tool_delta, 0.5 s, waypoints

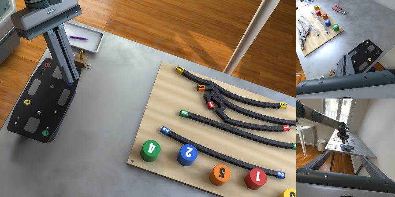R -464 597 703, 87 30 -40, -38 -12 -92, 128. L -25 758 527, 39 82 -42, -73 0 -68, 5. Camera 839, 16 83 53, 98 -19 0

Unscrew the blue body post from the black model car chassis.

R500500499500500500500 L502501498528500459495
